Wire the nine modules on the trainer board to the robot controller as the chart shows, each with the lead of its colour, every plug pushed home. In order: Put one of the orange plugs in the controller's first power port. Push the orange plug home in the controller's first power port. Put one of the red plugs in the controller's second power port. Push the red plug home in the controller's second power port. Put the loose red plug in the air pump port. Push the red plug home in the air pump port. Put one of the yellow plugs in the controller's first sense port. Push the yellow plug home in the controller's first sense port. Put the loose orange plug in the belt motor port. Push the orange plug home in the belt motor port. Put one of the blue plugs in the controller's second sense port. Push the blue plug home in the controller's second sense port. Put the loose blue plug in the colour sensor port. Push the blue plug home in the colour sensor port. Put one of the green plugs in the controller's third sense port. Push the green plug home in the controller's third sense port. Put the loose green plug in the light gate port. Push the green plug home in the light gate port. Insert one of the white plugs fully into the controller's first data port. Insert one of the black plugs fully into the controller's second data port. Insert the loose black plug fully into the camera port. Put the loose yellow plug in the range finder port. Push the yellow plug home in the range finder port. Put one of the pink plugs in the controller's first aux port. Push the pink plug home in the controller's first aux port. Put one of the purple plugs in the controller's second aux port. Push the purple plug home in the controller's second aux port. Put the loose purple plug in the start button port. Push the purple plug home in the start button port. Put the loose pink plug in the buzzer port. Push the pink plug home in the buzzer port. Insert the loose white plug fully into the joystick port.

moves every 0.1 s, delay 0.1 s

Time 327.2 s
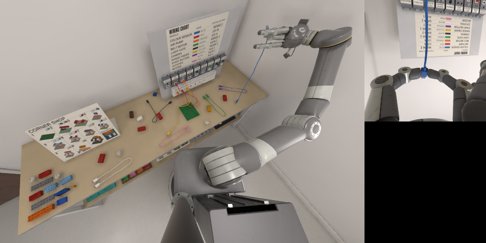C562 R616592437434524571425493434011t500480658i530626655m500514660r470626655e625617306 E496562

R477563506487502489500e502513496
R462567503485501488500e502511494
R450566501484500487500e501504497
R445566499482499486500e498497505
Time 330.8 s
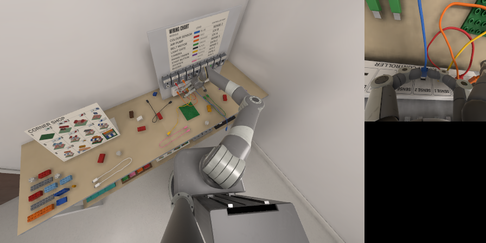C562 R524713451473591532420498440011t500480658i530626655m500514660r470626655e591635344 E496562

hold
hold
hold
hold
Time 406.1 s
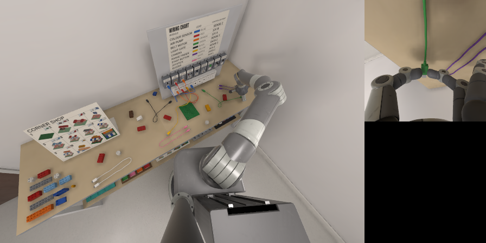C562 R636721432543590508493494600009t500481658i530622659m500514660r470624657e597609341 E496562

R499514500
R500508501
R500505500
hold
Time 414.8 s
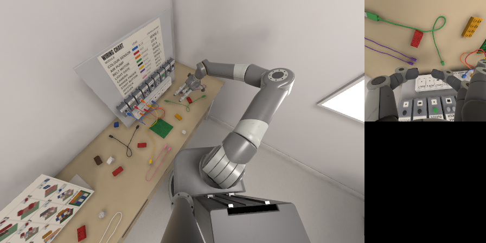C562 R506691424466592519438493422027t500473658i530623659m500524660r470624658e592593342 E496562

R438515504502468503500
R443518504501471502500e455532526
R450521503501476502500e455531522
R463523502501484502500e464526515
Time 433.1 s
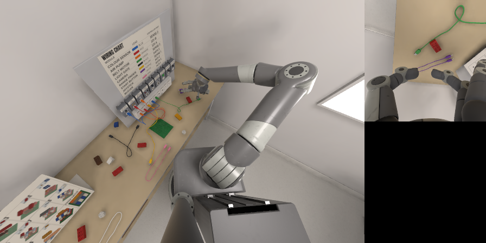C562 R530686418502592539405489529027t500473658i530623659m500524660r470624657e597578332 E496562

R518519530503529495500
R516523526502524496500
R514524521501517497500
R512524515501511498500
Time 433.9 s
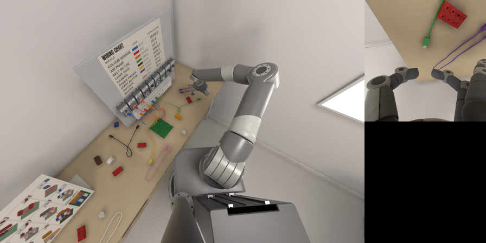C562 R542703433526590535429494570027t500473658i530623659m500524660r470624657e583590348 E496562

hold
hold
R498505499
R496511498500499500500
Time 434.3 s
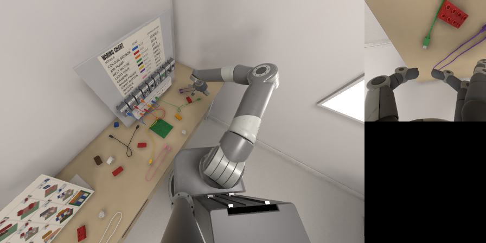C562 R542703434526590536429493570027t500473658i530623659m500524660r470624657e583591348 E496562

R493520497500498500500
R491528495500498500500
R488535495500498500500e495523508
R488537495501497500500e495526508
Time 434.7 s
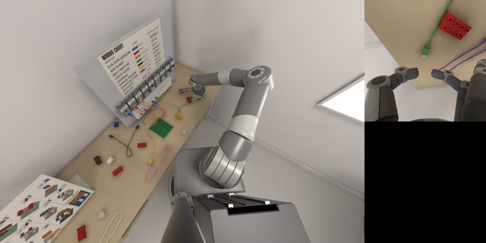C562 R538714432525590536427494568027t500473658i530623659m500524660r470624657e581596350 E496562

R492533497e494523507
R495526499500498500500e495518505
R498518501e497513503
R500511502e500510501
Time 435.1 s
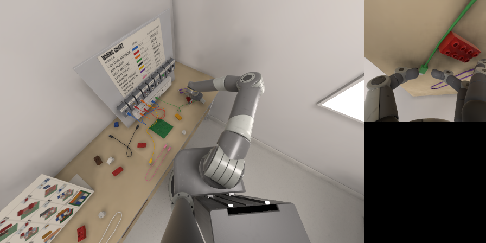C562 R535727431525590537425494566027t500473658i530623659m500524660r470624657e578606353 E496562

R501506501e501506500
R501503500i500502498e500501500
Ri500502498e500501500
Rt500500501
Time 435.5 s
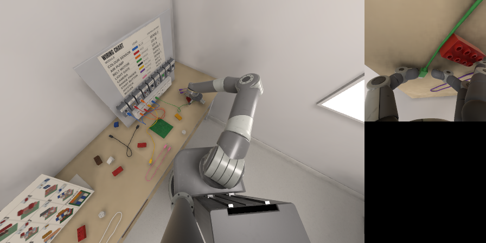C562 R535729432524590537425493565027t500474657i530623658m500524660r470624657e578608354 E496562

Ri500503497
hold
Rt500503501i500502498m500496500
Rt500504501m500495500
Rt500504501m500495500
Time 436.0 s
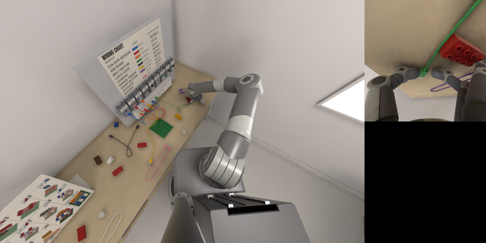C562 R536729432524590537425493565025t500474657i530623658m500523660r470624657e578608354 E496562

Rt500503501m500495500
Rt500503500m500495500
Rt500503500m500495500
Rt500501498i500501499m500495497r500500501
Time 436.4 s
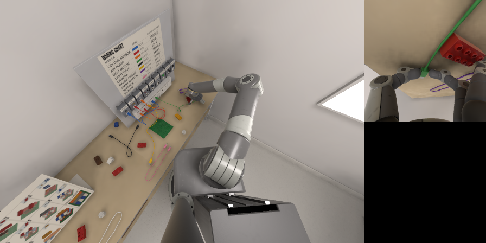C562 R536729432524590537424493565016t500478658i530623658m500517660r470624657e578608354 E496562

Rt500508495i500498502m500486491r500498503
Rt500514492i500494505m500477485r500493506
Rt500515492i500491508m500477486r500493506
Rt500517491m500476486r500492506
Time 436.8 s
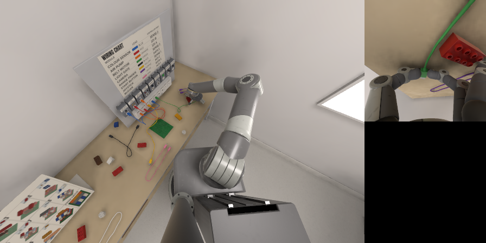C562 R535729432524590537424493565011t500479657i530623659m500514658r470622659e579609353 E496562

Rt500517491i500491507r500492506
Ri500489509r500492506
Ri500489508r500492505
Rm500475484r500492505
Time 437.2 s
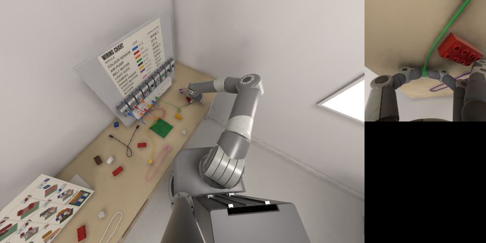C562 R535729432523590538425492565010t500480657i530619662m500514659r470612667e579609353 E496562

Rr500492505
Ri500492506r500492505
R502501499
R502497499
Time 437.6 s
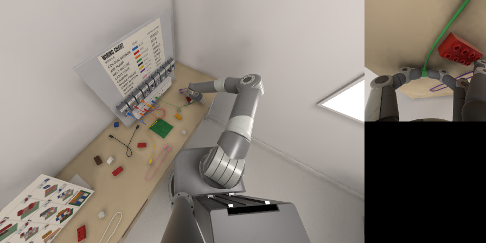C562 R535729432523590538425491565010t500480657i530618663m500514659r470603673e579609353 E496562

R501493499
R501489499i500492506
R500485500i500492505
R500482500t500514492m500479488r500499500
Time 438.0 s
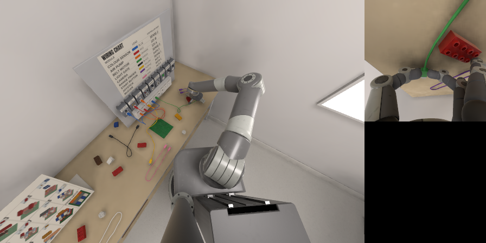C562 R535726431524590537425493565010t500480657i530611668m500514659r470599675e579606353 E496562

R500484500t500510494i500495503m500485492r500497501
R500486500t500507496i500493504m500489495r500497501
R500492500i500494503r500497501
Rt500508496i500497501r500497501
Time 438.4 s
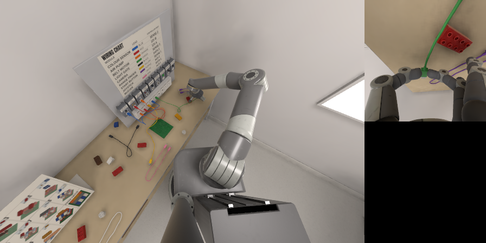C562 R535719432524590537425493565011t500480657i530604673m500514659r470597676e579601352 E496562

Ri500498501
R500500500i500497501
Ri500508495r500508496
Ri500516490r500516491
Ri500516490r500516491
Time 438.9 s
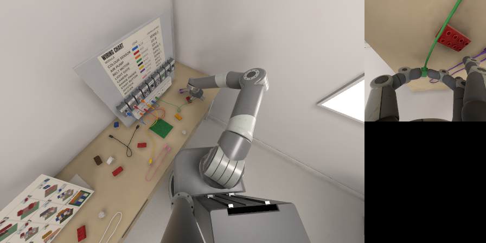C562 R535718432524590537425494565011t500480658i530600674m500514660r470595676e579600352 E496562

Ri500515489r500516490
Ri500514489r500515489
Rr500513490
Rr500510492
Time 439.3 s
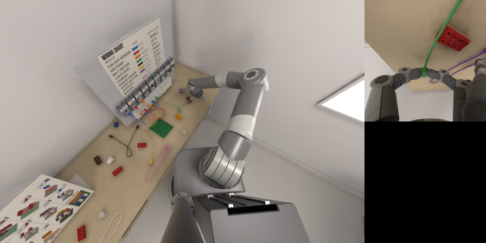C562 R535718432524590537425494565011t500480658i530621660m500514660r470616664e579600352 E496562

hold
hold
hold
R499493500500499500500
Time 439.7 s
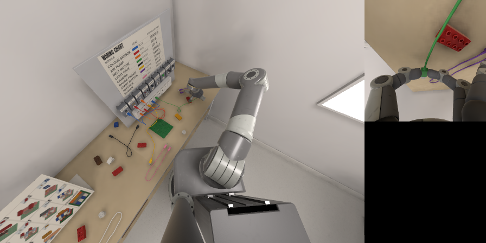C562 R535718432524590537425494565011t500480658i530626656m500514660r470626655e579600352 E496562

R498485499500497500500e505492496
R497473499500495500500e507484493
R496464498500494500500e507475490
R495453499500492500500e507468487
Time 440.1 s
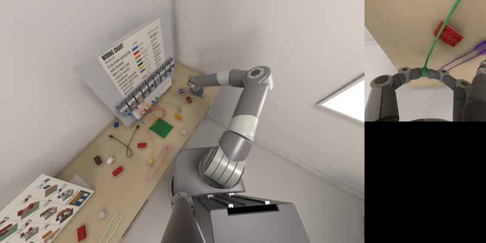C562 R534710431522590538421493561011t500480658i530626656m500514660r470626656e581596350 E496562

R493448498500490500500e507466484
R491447497500489500500e507466482
R487450495499487500500e505469483
R478456491499483500500e504474484
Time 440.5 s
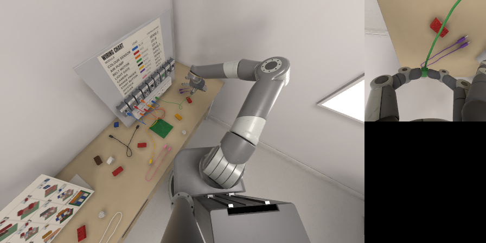C562 R531687430516589542412493548011t500480658i530626656m500514660r470626656e584581343 E496562

R467464486499478500500e503480487
R456472481499473500500e501485491
R448478478499470500500e499490495
R444483476500468500500e497496499
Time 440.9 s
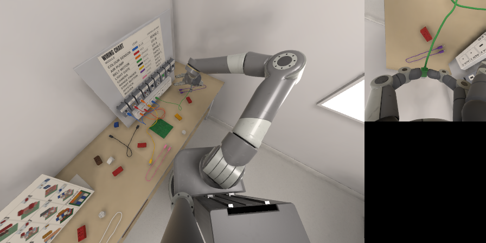C562 R514673423501590544401494513011t500480658i530626656m500514660r470626656e585572337 E496562

R442487476500467500500e496501503
R442493476499466500500e494506508
R442500476499466500500e491511513
R442508476499466500500e487518518
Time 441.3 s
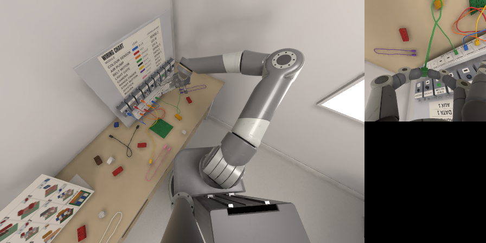C562 R489668412481590539407495464011t500480658i530626656m500514660r470626656e583571339 E496562

R442514475500467500500e484523521
R443518476500468500500e481526523
R446520478500469500500
R452520484499474501500
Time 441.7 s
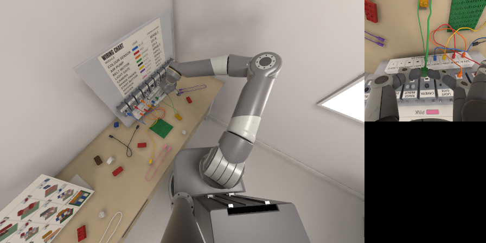C562 R463674401466591525436497423011t500480658i530626656m500514660r470626656e576580347 E496562

R460518490499481501500
R469517498500488500500e477521515
R476516505500494500500
R482515508500498501500
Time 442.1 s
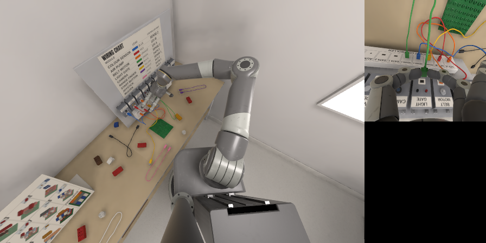C562 R447683398461591514458496409011t500480658i530626656m500514660r470626656e564589356 E496562

R487512508
R492508506
R495505504
hold
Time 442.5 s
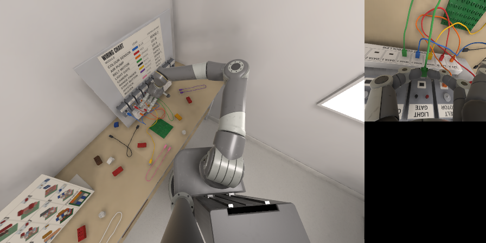C562 R441687401460591514459496409011t500480658i530626656m500514660r470626656e558594359 E496562

hold
R500499500
hold
hold
hold
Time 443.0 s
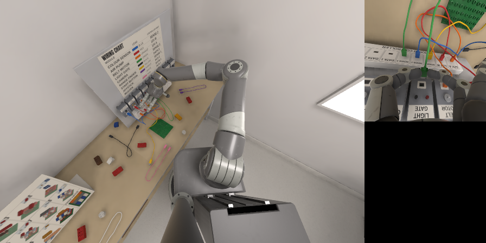C562 R441688401460590514458496409011t500480658i530626656m500514660r470626656e557595359 E496562

hold
R501500501
hold
hold
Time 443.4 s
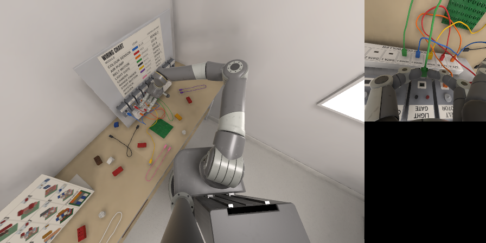C562 R441688402460590514458496409011t500480658i530626656m500514660r470626656e557595359 E496562

hold
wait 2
R497495501501500499500
R494491502502500498500
R492492503
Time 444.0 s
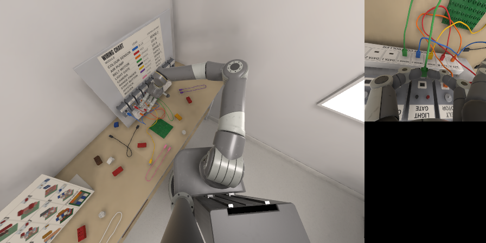C562 R441687402460591515458496409011t500480658i530626656m500514660r470626656e556594359 E496562

R493495503
R496497503
R498498502501500500500
hold
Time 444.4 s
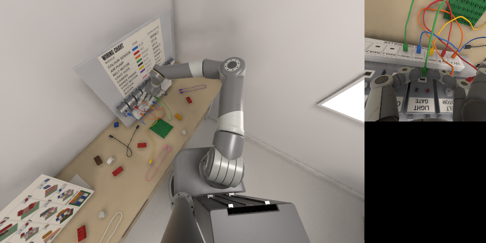C562 R438684403461591516458498409011t500480658i530626656m500514660r470626656e553592359 E496562

hold
hold
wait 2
R499500501
R499500502499500501500
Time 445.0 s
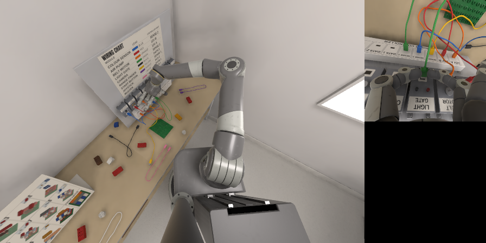C562 R438684403461591516458499409011t500480658i530626656m500514660r470626656e553592359 E496562

R498500502
hold
R498500499
R498500499
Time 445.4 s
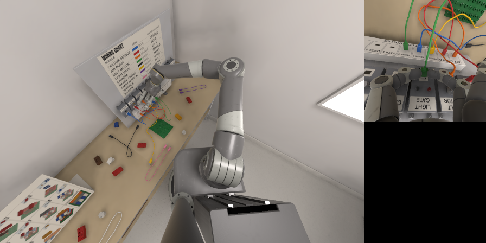C562 R437684404461591516458498409011t500480658i530626656m500514660r470626656e553593359 E496562

R499500500
R499500502
R498500502502500499500
R497500501503500498500
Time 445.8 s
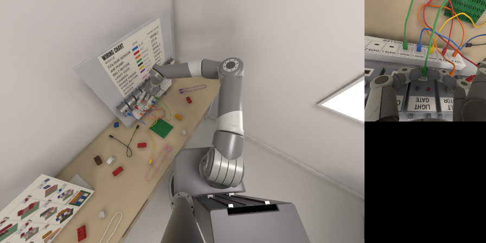C562 R436684404461591516458498409011t500480658i530626656m500514660r470626656e552593359 E496562

R497500501
hold
R498500502498500502500
R497500502495500504500e505515503
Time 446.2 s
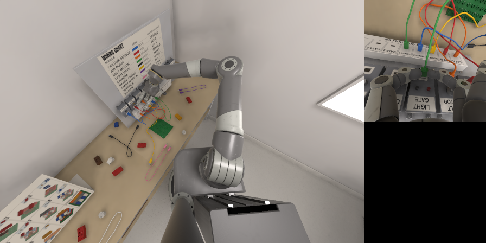C562 R436684405462591518458501409011t500480658i530626656m500514660r470626656e550592359 E496562

R496500502497499502500
R496501502501499499500
hold
R497500500501500499500
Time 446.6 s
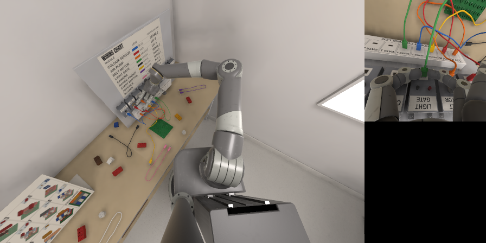C562 R435685405460590515459497409011t500480657i530626656m500514659r470626656e551595360 E496562

hold
hold
Rt500504498m500494498
R498500501t500501500m500499500
Rt500498500m500501500
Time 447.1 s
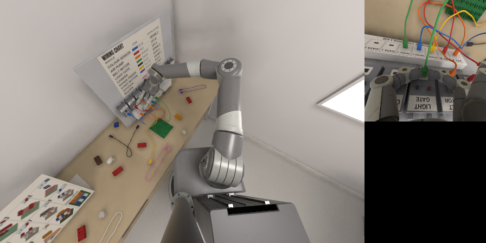C562 R435684405461591516459498409011t500480657i530626656m500514660r470626656e550594360 E496562

R500500500500500501500t500497500m500502500
R502501498502501505500t500496500m500504500
R505501497504502510500t500495500m500507500
R508502496506503517500i500499501m500505500r500499501e542520494
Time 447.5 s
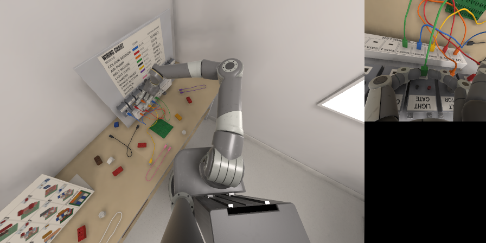C562 R435685405458589517458498409016t500477658i530626656m500517660r470626656e553594360 E496562

R510503495508504523500t500499500e554532490
R510505493508504524500t500501500e553541487
R507506491507503521500e544553486
R503505494505502513500
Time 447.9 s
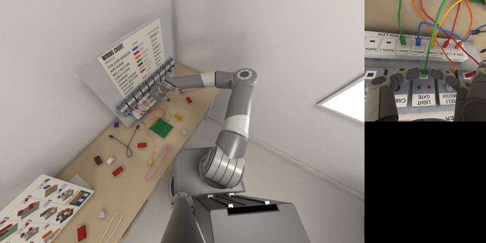C562 R438685403436571529454494411024t500475657i530625656m500522660r470625656e572606356 E496562

R502501498503501506500
hold
hold
R500501500
